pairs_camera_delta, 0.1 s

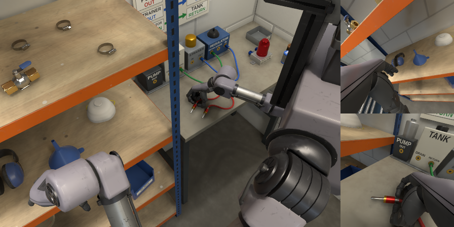R 119 -39 1311, -15 82 55, -70 -48 53, 9, tips 16 28 108, 22 61 109, 5 43 74, -11 40 66, -27 37 59. L -252 203 683, 3 63 78, 89 34 -31, 96, tips 15 12 123, 26 -105 124, 5 -106 125, -16 -106 122, -40 -102 103. Base. Camera 996, -4 -63 -78

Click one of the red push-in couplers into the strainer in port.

R: position x=+0 y=+1 z=+1 rotation rx=+0.0 ry=+0.1 rz=+0.0 grip=-5 thumb thumb_x=+0 thumb_y=+4 thumb_z=+0 index index_x=+0 index_y=-4 index_z=+1 middle middle_x=+0 middle_y=+0 middle_z=+0 ring ring_x=+0 ring_y=+0 ring_z=+0 little little_x=+0 little_y=+0 little_z=+0 | L: position x=+0 y=+0 z=+0 | base forward=+0 left=+0 turn_left=+0.0
